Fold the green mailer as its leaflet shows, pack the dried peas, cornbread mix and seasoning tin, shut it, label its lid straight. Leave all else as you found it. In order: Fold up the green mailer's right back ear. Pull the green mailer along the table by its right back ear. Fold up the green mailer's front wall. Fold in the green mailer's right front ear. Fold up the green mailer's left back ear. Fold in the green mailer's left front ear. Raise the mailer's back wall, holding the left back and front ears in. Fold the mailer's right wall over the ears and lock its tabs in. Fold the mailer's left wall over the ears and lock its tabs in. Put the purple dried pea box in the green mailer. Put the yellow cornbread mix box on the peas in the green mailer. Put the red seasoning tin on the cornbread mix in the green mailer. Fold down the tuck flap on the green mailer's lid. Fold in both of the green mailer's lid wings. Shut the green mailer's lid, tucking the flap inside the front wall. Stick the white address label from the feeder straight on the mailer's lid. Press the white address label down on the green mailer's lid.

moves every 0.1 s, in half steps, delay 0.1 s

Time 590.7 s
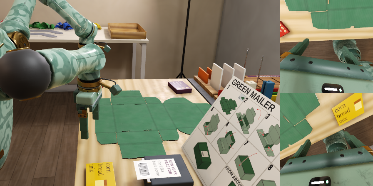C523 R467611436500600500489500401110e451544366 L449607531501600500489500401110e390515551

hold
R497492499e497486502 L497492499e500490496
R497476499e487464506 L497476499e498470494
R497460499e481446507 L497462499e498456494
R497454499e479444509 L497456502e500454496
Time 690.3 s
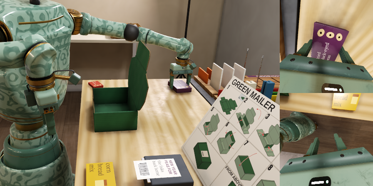C523 R442602418503600508549505413050e371547390 L560632590500600500405500469084e491567613

L497456499
L500472500
hold
hold
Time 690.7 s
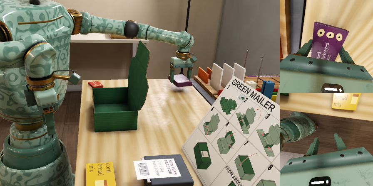C523 R442602418503600508549505413050e371547390 L560626590500600500405500469084e491565614

hold
L498496501
L498492501
L498470501
L500448500
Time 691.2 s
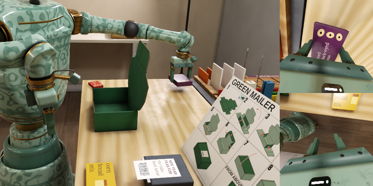C523 R442602418503600508549505413050e371547390 L560624590500600500405500469084e491564614

L500450500
L499466498
L497484499
hold
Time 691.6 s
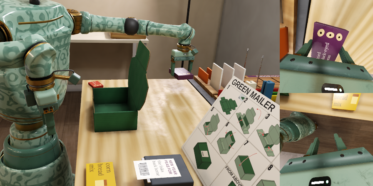C523 R442602418503600508549505413050e371547390 L559616590500600500405500469084e491561615

hold
L500496500
hold
hold
B498495507
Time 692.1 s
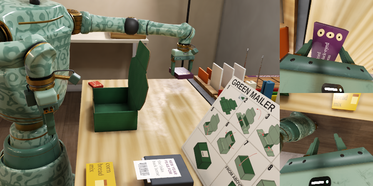C523 R442602418503600508549505413050e371547390 L560616590500600500405500469084e492561615

B496487520
B493478534
B491470546
B489463556
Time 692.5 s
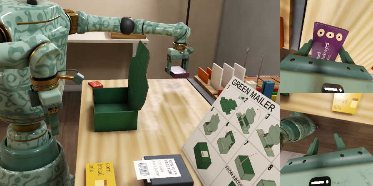C523 R446602417503600508555505417050e379547382 L550616598500600500408500462084e478561618

B488457565
B488454570
B488452573
B487453572
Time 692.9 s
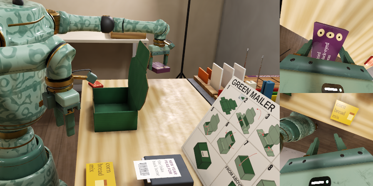C523 R457602416501600509571505430050e399547369 L522616615500600500417500444084e446561619

B487455569
B488459562
B490464554
L500500500 B492471544
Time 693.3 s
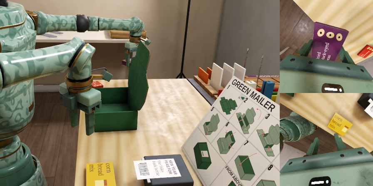C523 R467602418499600509584505445050e419547360 L491616625500600500430500429084e417561615

B494480531
B496489517
hold
hold
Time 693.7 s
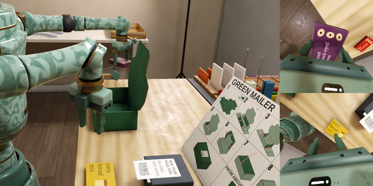C523 R471602419498600509588506452050e426547358 L478616628500600500436500423084e408561612

hold
hold
hold
L481490448500498500500
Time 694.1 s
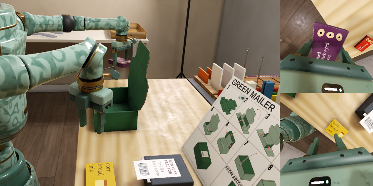C523 R471602419498600509588505452050e426547358 L479616628500600500436500423084e408561613

L462484396500494500500
L452482378500494500500
L453482376498494501500
L454484377498492501500
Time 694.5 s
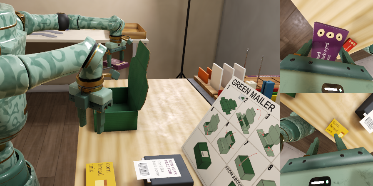C523 R471602419498600509588505452050e426547358 L470613603500600501439501421084e399559617

L456484376498492501500
L465484375497486499500
L474486374497478499500
L487490373498468501500
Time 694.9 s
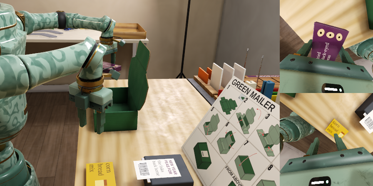C523 R471602419498600509588505452050e426547358 L463610576501600500448501414084e402557616

L497494371500460500500
L506496370500454500500
L513498373499450498500
L519498378497454499500
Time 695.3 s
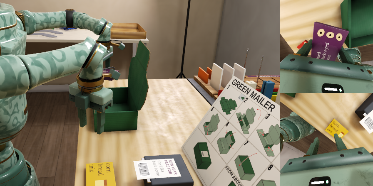C523 R471602419498600508588505452050e426547358 L464610549500600501480501402084e419553605

L526498381497460499500
L535500385499466498500
L540500389499472498500
L542500392499478498500
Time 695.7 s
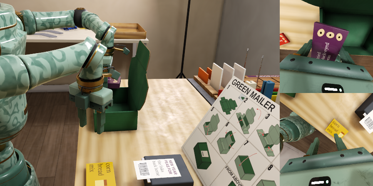C523 R471602419498600508588505452050e426547358 L472610524499600501506501400084e435549585

L541504402499480498500
L532520424499486498500
L521540451499492498500
L511556476499496498500
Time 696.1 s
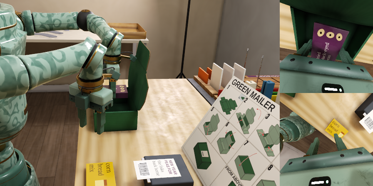C523 R471602419498600509588505452050e426547358 L479615507499600501517501402084e442551568

L503566493
L500572500
L500568500
L500552500
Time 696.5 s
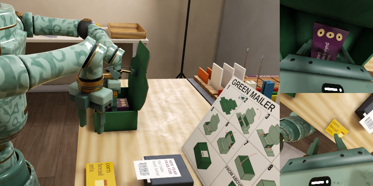C523 R471602419498600509588505452050e426547358 L479630506500600501518501402084e443561566

L498534501499500498500
L498514501
L498504501500500500515
hold
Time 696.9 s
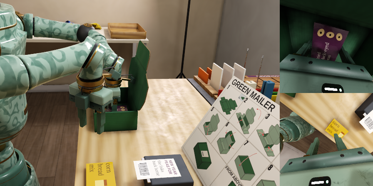C523 R471602419498600509588505452050e426547358 L479635506500600500518500402088e442564566

hold
L500498500
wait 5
L496496500
L494496502
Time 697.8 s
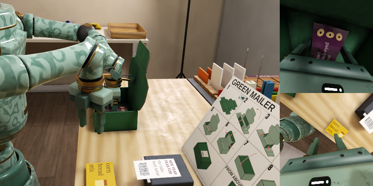C523 R471602419498600509588505452050e426547358 L479635506500600501518500402099e442564566

hold
hold
hold
R507508486496474498500 L500454500
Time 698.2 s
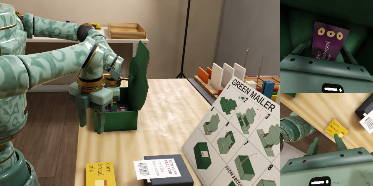C523 R471602419498600509588505452050e426547358 L479635506500600501518501402099e442564566

R517518470493448497519 L501408502
R520522461492436495500 L502392503
R520524461492434495521 L498402511498504501500
R519532466492442495500 L482428538497516499500
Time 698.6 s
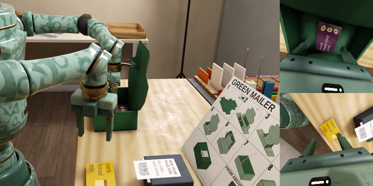C523 R476607412499600503600502495088e426549358 L479614507500600500517500401099e442551569

R514542474495454496518 L468460568497528499492
R507558486496472498500 L455484593497538499500
R503570493499488498500 L448496607496546498483e438524611
R499546498499496498500 L446502611496548498500
